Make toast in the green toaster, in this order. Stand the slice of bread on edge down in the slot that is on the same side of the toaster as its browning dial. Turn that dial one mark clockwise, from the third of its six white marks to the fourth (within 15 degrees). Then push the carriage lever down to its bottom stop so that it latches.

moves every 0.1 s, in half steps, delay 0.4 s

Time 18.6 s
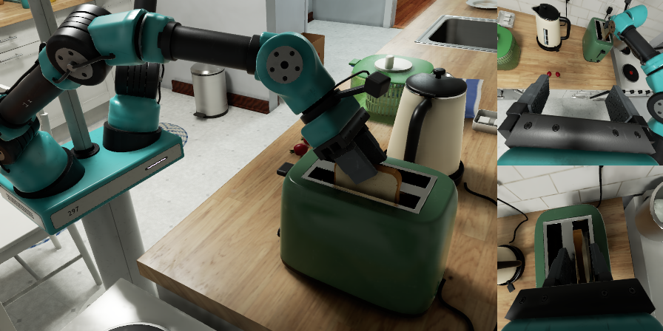C533 R542591386558573465448500415034 L481539512557554438432488427094

R416510553492502515500
R417526555489502518500
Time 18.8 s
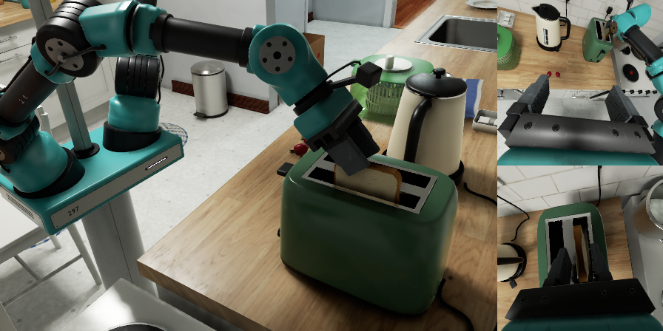C533 R537587389557573464448499415034 L481539512557554438432488427094

R419540553486502521500
R426552549485502522500
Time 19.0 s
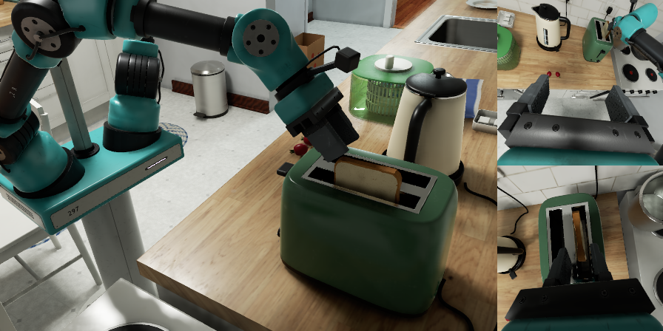C533 R529585395554575462448495415042 L481539512557554438432488427094

R432560544483502523500
R442574537481504523500
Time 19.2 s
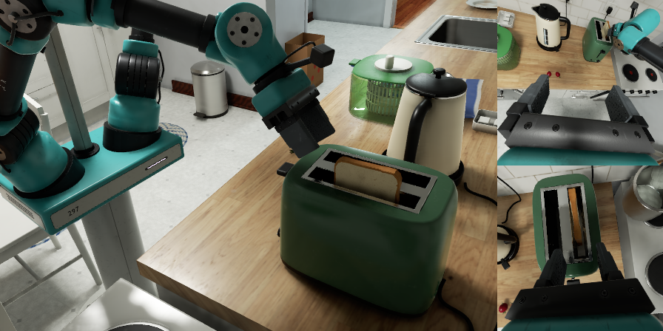C533 R519588401549577459448488416060 L481539512557554438432488428094

R456586527479506522500
R474594516479506522500
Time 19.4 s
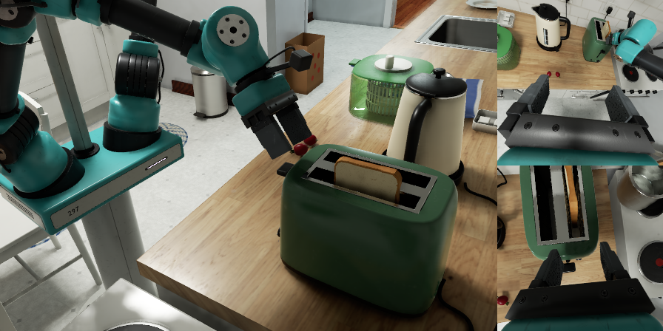C533 R511593406543578454448479417062 L481539512557554438432488427094

R488598505481504520500
R499602499481504520500
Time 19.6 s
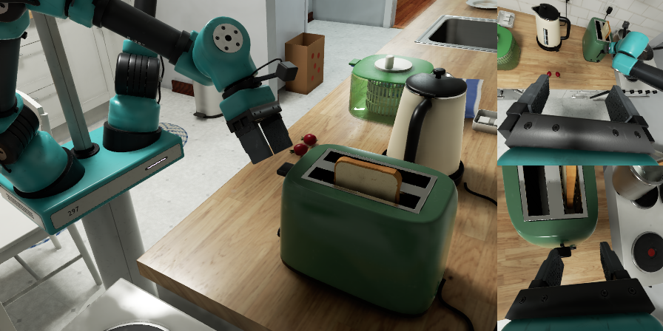C533 R504601410536577448450469420062 L481539512557554438432488427094

R505598493478506520500
R506582495481506515500
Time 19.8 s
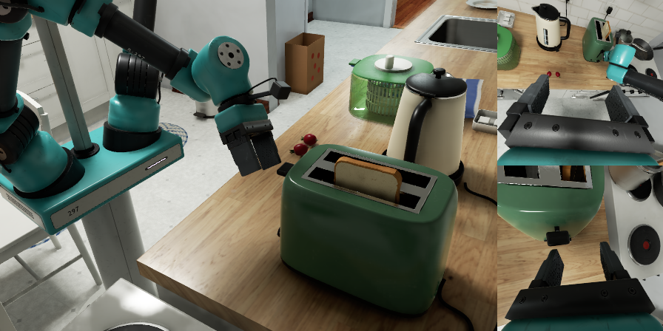C533 R501611412528575441451458424062 L481539512557554438432488427094

R506564497487504512500
R503536497491502508500
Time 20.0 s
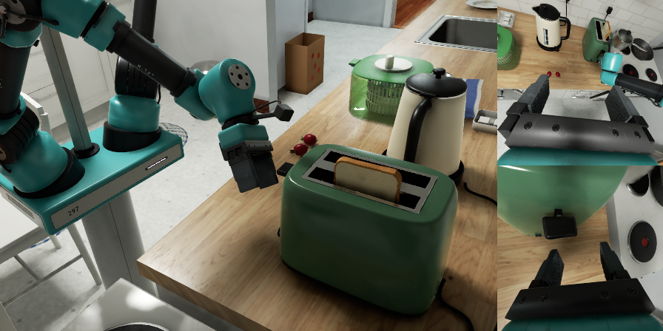C533 R501622412521573435453449428062 L481539512557554438432488427094

R501514499
hold
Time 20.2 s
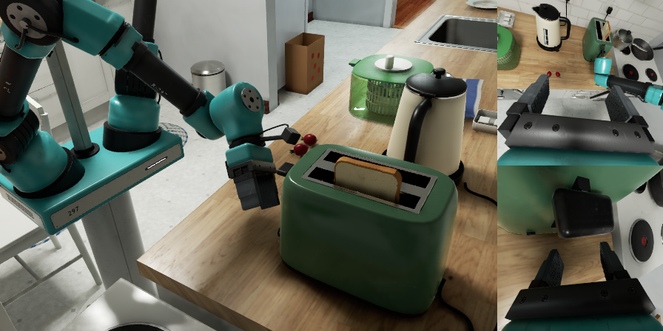C533 R501631412516569429455441433062 L481539512557554438432488427094

hold
R501500499500500500473
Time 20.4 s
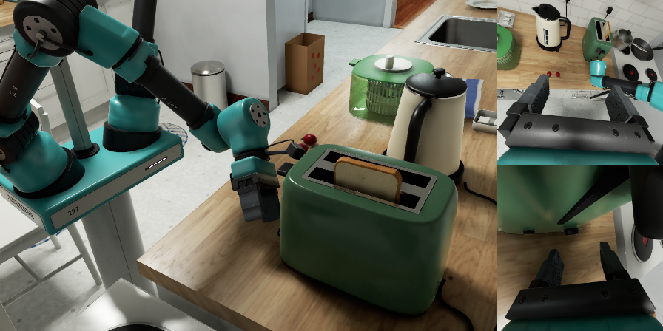C533 R502636411513567427457437435062 L481539512557554438432488427094

R509512489
R518522481
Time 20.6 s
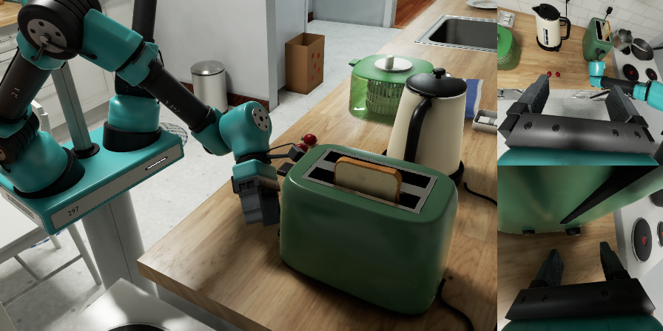C533 R502636411513566426457437436062 L481539512557554438432488427094

R521518481
R520508487
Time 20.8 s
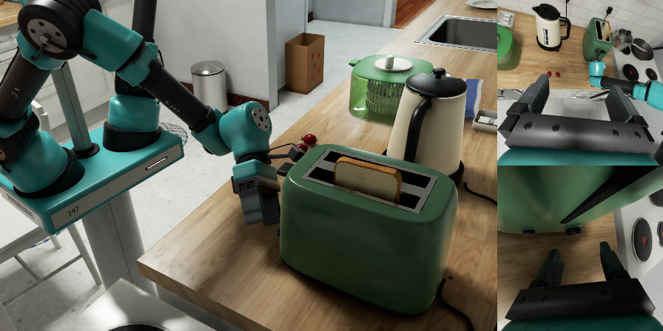C533 R502636411513566426457437436058 L481539512557554438432488427094

R513502491
hold
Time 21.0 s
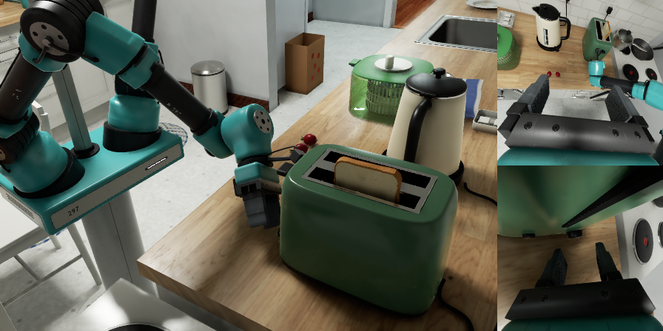C533 R504639409512566426457437436040 L481539512557554438432488427094

hold
R500500500500500500483
